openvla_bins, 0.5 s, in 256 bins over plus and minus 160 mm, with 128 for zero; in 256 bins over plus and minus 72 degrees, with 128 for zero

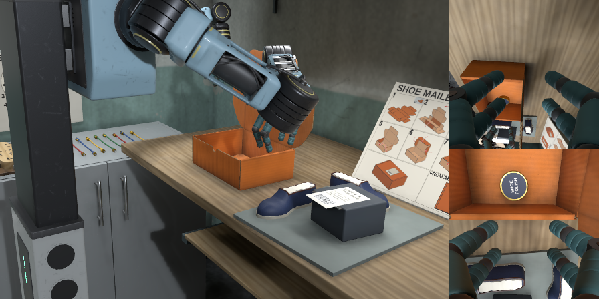R 134 -21 1314, 2 91 41, 82 -25 52, 55, tips 19 -36 131, 19 35 131, -19 36 131, -19 -36 131. L 5 -225 1642, 11 99 1, 84 -9 54, 44, tips 19 30 131, 19 -30 131, -19 -30 131, -19 30 131. Base. Camera 1376, 1 -95 -31

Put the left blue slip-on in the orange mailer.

203 138 75 138 130 125 127 128 128 128 128 128 128 128 128 128 128 128 128 128 128 128 128 128 128 100 128 128 128 128 128 128 128 128 128 128 128 128 128 128 128
